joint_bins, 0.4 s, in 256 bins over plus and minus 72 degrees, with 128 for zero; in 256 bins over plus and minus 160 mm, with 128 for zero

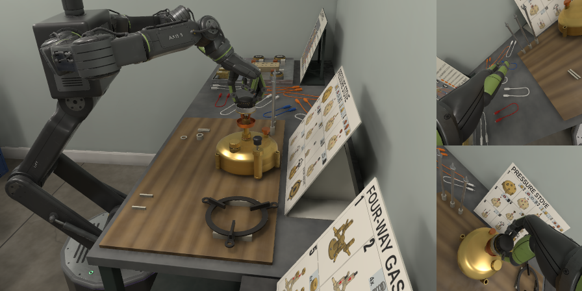R joints 107 58 -102 99 72 -65 48, 560 -289 219, 0 0 -100, 100 -3 0, 36, tips 15 19 124, 24 71 125, 6 70 125, -10 43 56, -22 42 51. L joints 79 49 -71 126 59 -87 62, 440 140 185, -4 1 -100, -98 20 4, 30, tips 55 -104 74, 27 -144 97, 5 -153 102, -18 -145 97, -40 -123 85. Torso joints 379. Base. Camera 492 -1297 601, -2 89 -46, 100 -1 -5

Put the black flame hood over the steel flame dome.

126 128 128 128 127 129 129 58 128 128 128 128 128 128 128 128 128 128 128 128 128 128 128 128 128 128 128 128 128 128 79 128 128 128 128 128 128 128 128 128 128 128 128 128 128 128 128 128 128 128
